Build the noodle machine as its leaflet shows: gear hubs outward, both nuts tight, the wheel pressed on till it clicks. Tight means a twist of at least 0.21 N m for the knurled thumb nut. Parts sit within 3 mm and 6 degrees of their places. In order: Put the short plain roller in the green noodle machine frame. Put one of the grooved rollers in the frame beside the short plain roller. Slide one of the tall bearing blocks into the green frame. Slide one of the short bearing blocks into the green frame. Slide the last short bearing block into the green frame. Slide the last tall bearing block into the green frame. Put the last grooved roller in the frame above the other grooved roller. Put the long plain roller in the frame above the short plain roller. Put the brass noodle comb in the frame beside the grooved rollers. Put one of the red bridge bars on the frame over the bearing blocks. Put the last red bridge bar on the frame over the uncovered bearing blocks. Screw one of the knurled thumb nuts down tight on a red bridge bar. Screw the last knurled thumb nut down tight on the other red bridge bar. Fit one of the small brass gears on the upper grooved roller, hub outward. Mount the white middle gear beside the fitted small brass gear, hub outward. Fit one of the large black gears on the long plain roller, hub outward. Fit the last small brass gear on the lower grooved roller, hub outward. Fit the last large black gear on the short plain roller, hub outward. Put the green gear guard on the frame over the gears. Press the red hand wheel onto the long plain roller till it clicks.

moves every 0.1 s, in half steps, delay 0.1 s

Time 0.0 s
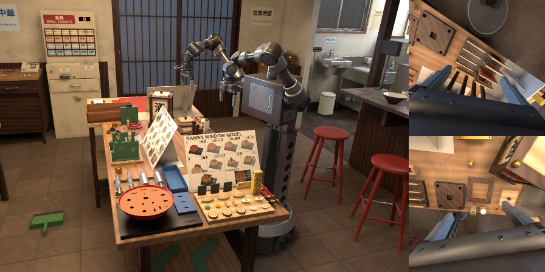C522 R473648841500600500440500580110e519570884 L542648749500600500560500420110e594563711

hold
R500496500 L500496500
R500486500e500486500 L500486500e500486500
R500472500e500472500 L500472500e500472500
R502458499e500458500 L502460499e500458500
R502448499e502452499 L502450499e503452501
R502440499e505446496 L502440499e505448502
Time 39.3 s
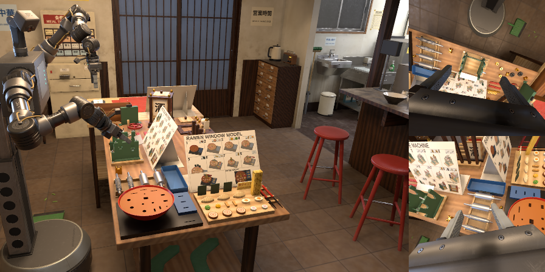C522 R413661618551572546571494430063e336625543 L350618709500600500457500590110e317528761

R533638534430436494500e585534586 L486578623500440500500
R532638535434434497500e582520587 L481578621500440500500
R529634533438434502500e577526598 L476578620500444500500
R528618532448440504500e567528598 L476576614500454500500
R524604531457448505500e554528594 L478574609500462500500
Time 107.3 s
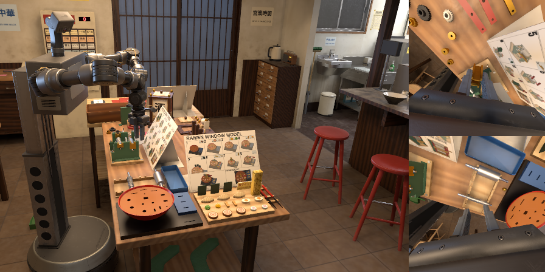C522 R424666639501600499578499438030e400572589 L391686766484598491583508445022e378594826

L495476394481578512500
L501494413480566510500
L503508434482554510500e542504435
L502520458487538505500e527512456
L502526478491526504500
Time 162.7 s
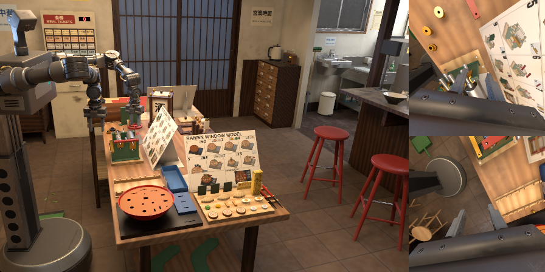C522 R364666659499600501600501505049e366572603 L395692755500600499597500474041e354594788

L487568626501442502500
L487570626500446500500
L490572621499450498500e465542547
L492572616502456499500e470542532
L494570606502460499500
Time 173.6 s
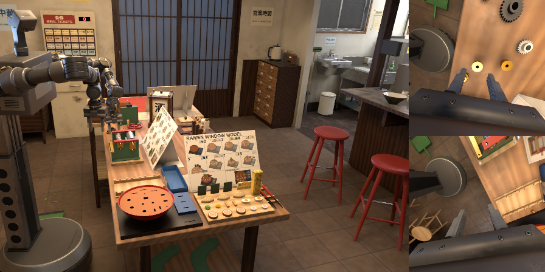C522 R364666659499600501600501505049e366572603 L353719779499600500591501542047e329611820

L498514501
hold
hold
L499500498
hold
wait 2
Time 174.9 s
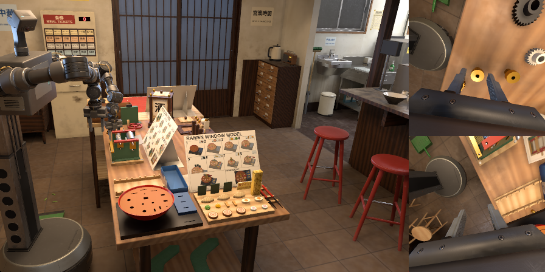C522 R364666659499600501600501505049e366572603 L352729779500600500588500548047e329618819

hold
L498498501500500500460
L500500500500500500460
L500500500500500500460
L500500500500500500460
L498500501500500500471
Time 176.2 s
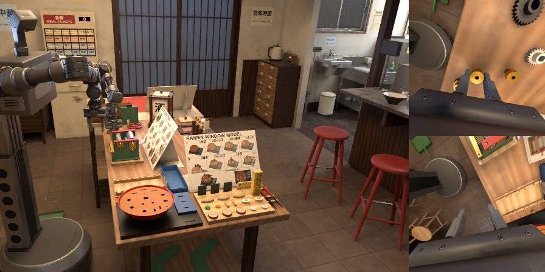C522 R364666659499600501600501505049e366572603 L353727779501600500588499548029e329617819

L517402447500494500500
L522392432501486502500
L526384418501474502500
L530384410499464503500
L535392401500456500500e564434430
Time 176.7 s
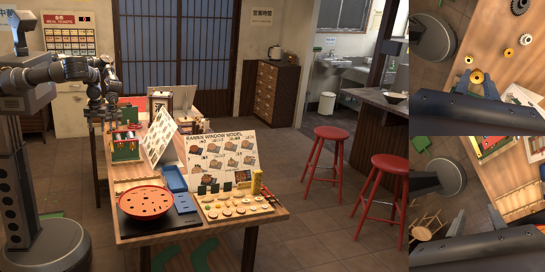C522 R364666659499600501600501505049e366572603 L357704766501600500583499555029e336604815

L540402393500450500500e566432414
L549418382500444500500e570424393
L555436377501442502500e565440384
L566454373500444500500e559460376
L571474369498450501500
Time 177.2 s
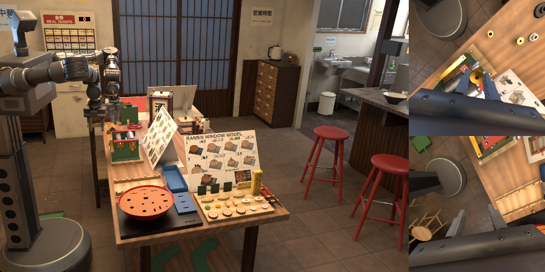C522 R364666659499600501600501505049e366572603 L367682740500600501553499585029e352587793

L575492374499456498500
L574504381500466500500
L567514396499476498500
L558516411
L544520439499496498500
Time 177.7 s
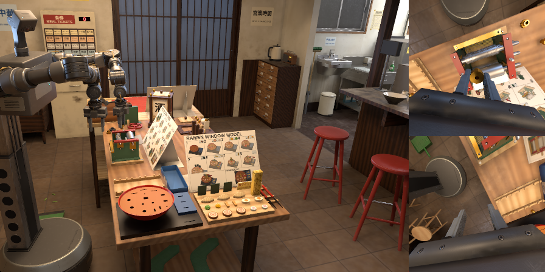C522 R364666659499600501600501505049e366572603 L384680711499600501522500598029e362589762

L529522460
L515528483e502516473
L507530495499500498500e502512488
L501522502e501508497
L500508500e501508502
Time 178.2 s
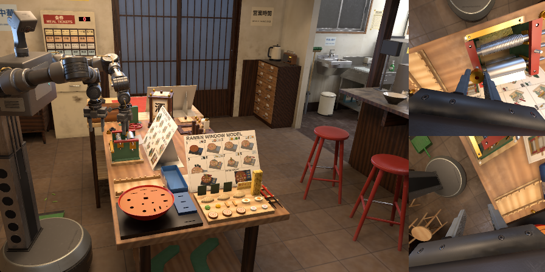C522 R364666659499600501600501505049e366572603 L391686701500600500520500598029e363593750

Le501502502
hold
hold
hold
hold
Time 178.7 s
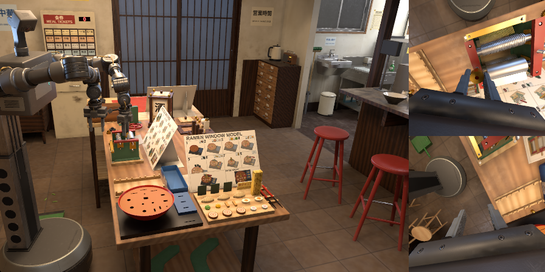C522 R364666659499600501600501505049e366572603 L391687701500600500520500598029e363594750

hold
L500502500
L501504502
L501508502
L501508502
L498510501500498500500
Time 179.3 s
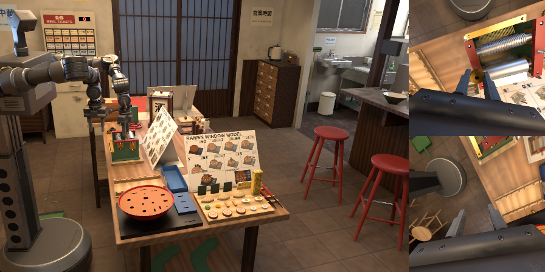C522 R364666659499600501600501505049e366572603 L391688702500600500520500598029e363594750

L498510501
L498510501
L500510500
L500510500
L500510500
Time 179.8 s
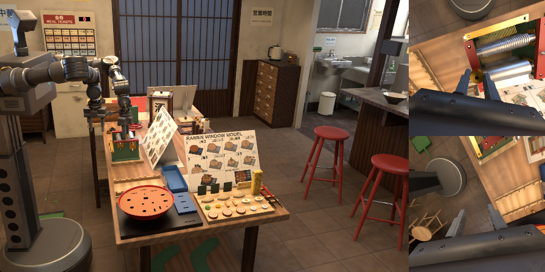C522 R364666659499600501600501505049e366572603 L391691702500600500519500598029e363596750

L498506501
L498504501
L498498501
hold
hold
hold
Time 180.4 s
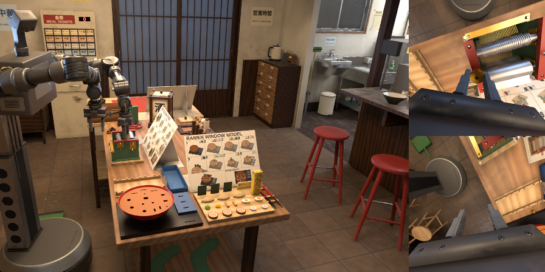C522 R364666659499600501600501505049e366572603 L391691701500600500519500598029e363597749

hold
hold
L498498501500546500500
L498498501500594500500
L498498501500624500500e498466486
L498498501502626499500
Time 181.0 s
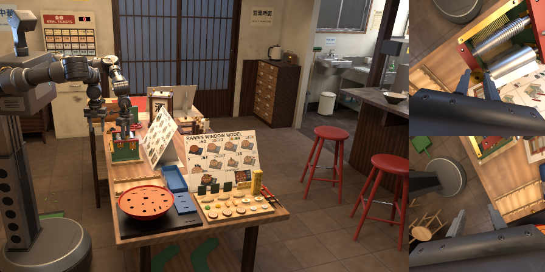C522 R364666659499600501600501505049e366572603 L391691701500600500555500584029e363595749

L498498501502624499500
L499498503502624499500
L499498503502626499500
L499498503502626499500
L499498503502626499500e499490492
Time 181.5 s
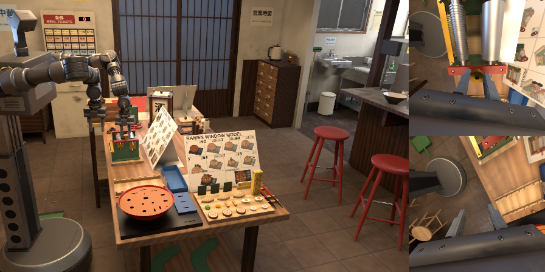C522 R364666659499600501600501505049e366572603 L391691701500600500600500495029e363588746

L501498502502624499500
L501498502500626500500e500500500
L501498502500626500500e500502506
L501498502500624500500
L501498502500626500500e500498500
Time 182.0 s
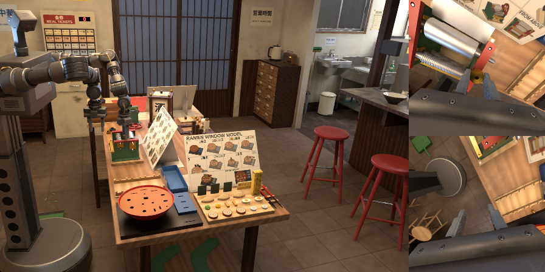C522 R364666659499600501600501505049e366572603 L391691701500600500536500407029e363587745

L501498502499624498500e500500506
L500498500500626500500e501506508
L500498500500626500500
L500498500500626500500e499494498
L500498500500626500500e500500500
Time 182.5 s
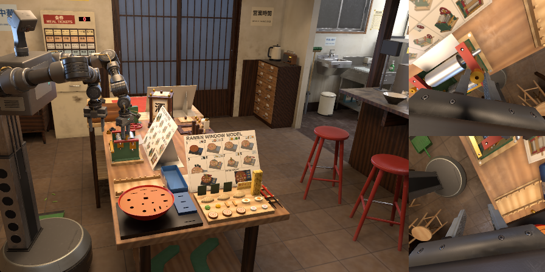C522 R364666659499600501600501505049e366572603 L391692702500600500446500416029e363587745

L500498500500626500500e500502506
L500498500500626500500e500500500
L500498500500626500500e499494498
L500498500500626500500e500498500
L500498500500626500500e500498500
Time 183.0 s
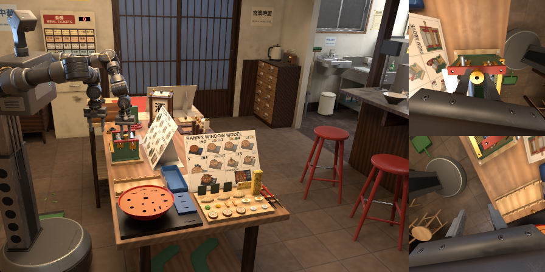C522 R364666659499600501600501505049e366572603 L391692702500600500400500504029e363587744

L500498500500626500500
L498498501500618500510
L498498501500578500508
L498498501500534500500
hold
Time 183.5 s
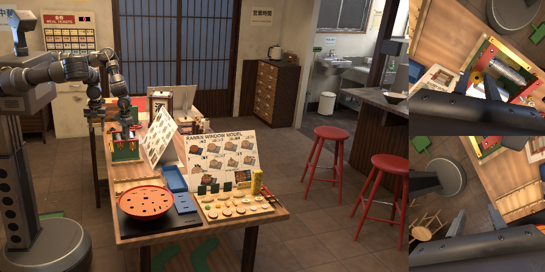C522 R364666659499600501600501505049e366572603 L391692702500600500439500579037e362584742

L500498500500494500500
L500500500500454500500
L499500498500410500500
L500502500500380500500
L500500500500374500500
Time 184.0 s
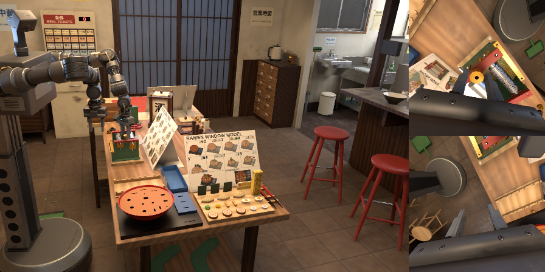C522 R364666659499600501600501505049e366572603 L391691701500600500414500552037e362585744

L499500503500374500500
L498500501500376500500
L500500500500374500500
L499500498500374500500
L500500500500376500500
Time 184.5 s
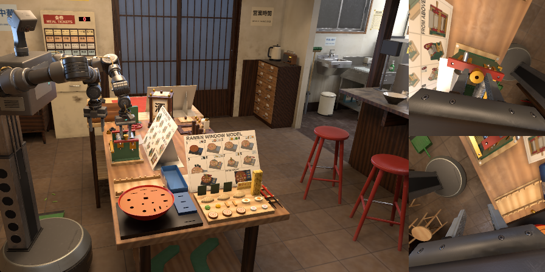C522 R364666659499600501600501505049e366572603 L391691702500600500413500451037e363593748

L501500502500374500500e500526511
L500500500500374500500e499508503
L500500500500376500500e501496497
L499498498500374500500
L497500499500374500500e498498501
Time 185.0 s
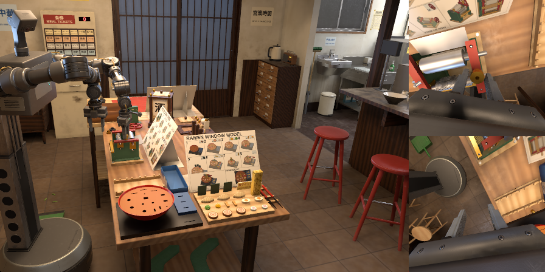C522 R364666659499600501600501505049e366572603 L391691702500600500498500400037e363598750

L498500501500374500500e502500499
L501500502500376500500e503494497
L500500500500374500500e501502497
L500500500500374500500e501502497
L499498498500374500500e500496496
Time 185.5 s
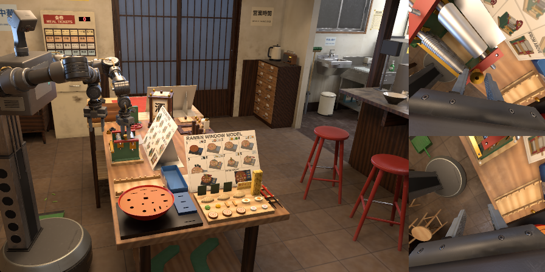C522 R364666659499600501600501505049e366572603 L391691702501600500586499449037e363598750

L500498500500374500500e501500497
L500500500500376500500e501502497
L498502501500376500500e501500497
L498500501500374500500e498502501
L498498501500382500500e501494497
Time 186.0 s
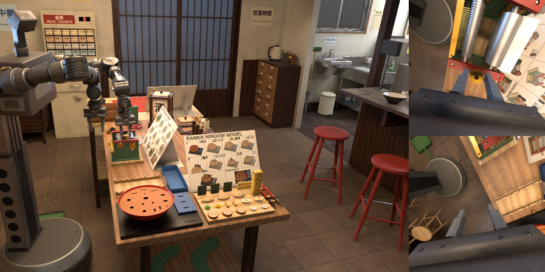C522 R364666659499600501600501505049e366572603 L391691702500600501588499548037e363598750

L500500500500420500500
L500500500500464500500
hold
L500500500500500500486
L500500500
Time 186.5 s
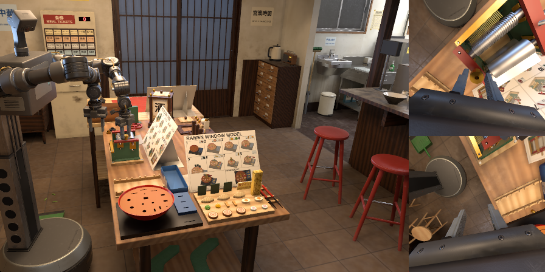C522 R364666659499600501600501505049e366572603 L391691702500600501557499582037e363598749

hold
hold
hold
hold
L500498500498546501500
L500498500498592501490e500474496
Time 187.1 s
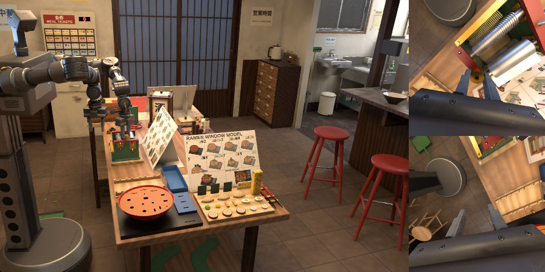C522 R364666659499600501600501505049e366572603 L391691701500600501563500577028e363597749

L500498500498622501500
L500498500498626501500
L500498500500626500500e498466486
L500498500500626500500
L500498500500626500500
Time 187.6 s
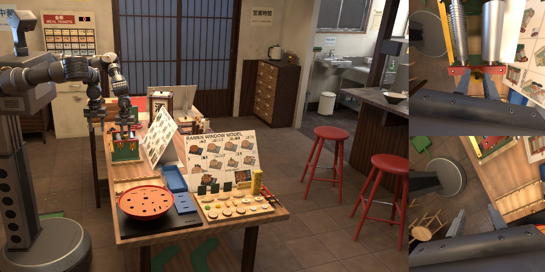C522 R364666659499600501600501505049e366572603 L391691701500600500600500496028e363591747

L500498500500624500500
L500498500500626500500e499490492
L500498500502626499500e500498494
L500498500500624500500e500500500
L500498500500626500500e499494498
